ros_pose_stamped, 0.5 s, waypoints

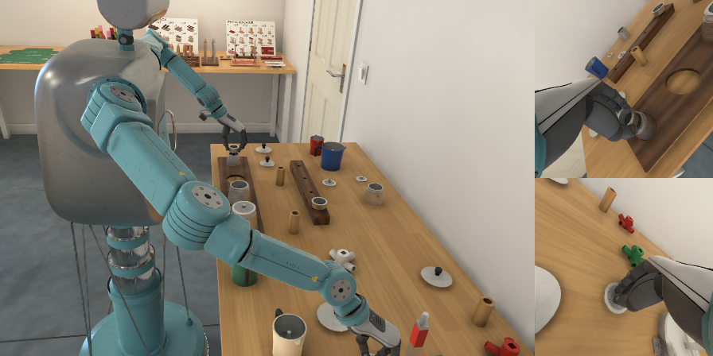R 572 -548 821, 0 0 -100, 93 -38 0, 2, tips 16 38 124, 22 54 125, 4 56 125. L 352 379 881, 0 0 -100, -98 21 0, 28, tips 14 -22 124, 21 -66 125, 4 -65 126. Base. Camera 242 -1055 1532, 15 87 -48, 99 -14 5
right_pose: {position: {x: 0.5717, y: -0.5484, z: 0.8215}, orientation: {x: 0.831, y: 0.557, z: 0.000, w: 0.002}}
right_gripper: {position: 0.0021}
right_thumb: {thumb_x: 0.0159, thumb_y: 0.0377, thumb_z: 0.1241}
right_index: {index_x: 0.0218, index_y: 0.0536, index_z: 0.1252}
right_middle: {middle_x: 0.0042, middle_y: 0.0559, middle_z: 0.1254}
left_pose: {position: {x: 0.3517, y: 0.3787, z: 0.8812}, orientation: {x: 0.627, y: -0.779, z: 0.001, w: 0.000}}
left_gripper: {position: 0.0280}
left_thumb: {thumb_x: 0.0142, thumb_y: -0.0224, thumb_z: 0.1241}
left_index: {index_x: 0.0210, index_y: -0.0656, index_z: 0.1254}
left_middle: {middle_x: 0.0045, middle_y: -0.0650, middle_z: 0.1258}
base: {forward: 0.0000, left: 0.0000, turn_left: 0.000}

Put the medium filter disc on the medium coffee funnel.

right_pose: {position: {x: 0.5718, y: -0.5483, z: 0.8201}, orientation: {x: 0.830, y: 0.557, z: 0.000, w: 0.002}}
right_gripper: {position: 0.0000}
right_thumb: {thumb_x: 0.0162, thumb_y: 0.0468, thumb_z: 0.1204}
right_index: {index_x: 0.0205, index_y: 0.0489, index_z: 0.1235}
right_middle: {middle_x: 0.0039, middle_y: 0.0524, middle_z: 0.1243}
left_pose: {position: {x: 0.3517, y: 0.3791, z: 0.8777}, orientation: {x: 0.626, y: -0.778, z: -0.036, w: 0.023}}
left_gripper: {position: 0.0132}
left_thumb: {thumb_x: 0.0158, thumb_y: -0.0321, thumb_z: 0.1222}
left_index: {index_x: 0.0203, index_y: -0.0589, index_z: 0.1232}
left_middle: {middle_x: 0.0047, middle_y: -0.0613, middle_z: 0.1247}
base: {forward: -0.0001, left: 0.0001, turn_left: 0.000}
